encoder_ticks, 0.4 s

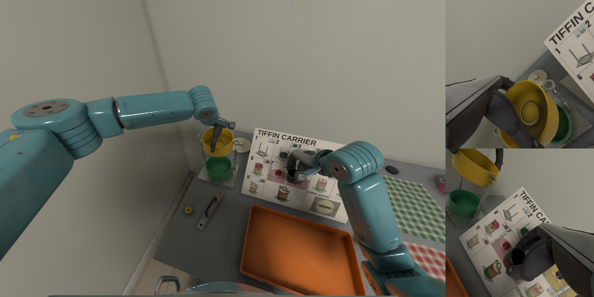R joints 19 25 -10 135 19 -105 25, 425 -241 202, 0 0 -100, 100 0 0, 37, tips 15 19 124, 21 71 125, 4 70 125. L joints 93 16 -94 81 61 -65 56, 575 18 226, -7 3 -100, -96 28 7, 96, tips 16 24 117, 21 -110 120, 4 -109 125. Torso joints 350. Base. Head 0 46. Camera 134 0 627, 69 0 -72, 0 -100 0
2261,2338,1933,3582,2266,857,2337,37,15,19,124,21,71,125,4,70,125,3102,2228,981,2973,2738,1303,2690,96,16,24,117,21,-110,120,4,-109,125,350,0,0,2048,2049,2571

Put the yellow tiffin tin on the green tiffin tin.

2261,2338,1933,3582,2266,857,2337,22,16,36,120,21,60,123,5,65,123,3089,2226,976,2973,2722,1309,2702,96,12,7,122,20,-90,125,5,-90,127,350,0,0,2048,2050,2571
